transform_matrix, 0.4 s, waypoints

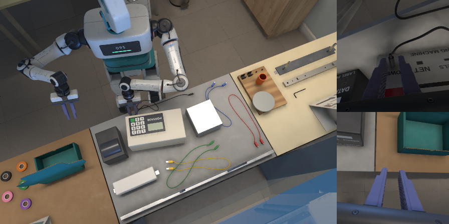R 409 -332 210, 42 -11 -90, 13 -98 18, 24. L 402 -5 62, 42 1 -91, -4 100 -1, 24. Base. Camera 907 164 1458, -34 3 -94, 13 99 -1
right matrix: 0.897 0.132 0.423 0.409 0.194 -0.975 -0.107 -0.332 0.398 0.179 -0.900 0.210; gripper: 0.024
left matrix: -0.907 -0.039 0.419 0.402 -0.039 0.999 0.010 -0.005 -0.419 -0.007 -0.908 0.062; gripper: 0.024
base: 0.000 0.000 0.000

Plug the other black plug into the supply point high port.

right matrix: 0.897 0.132 0.423 0.409 0.195 -0.975 -0.108 -0.332 0.398 0.179 -0.900 0.210
left matrix: -0.854 -0.407 0.324 0.367 -0.417 0.908 0.042 0.080 -0.311 -0.100 -0.945 0.086
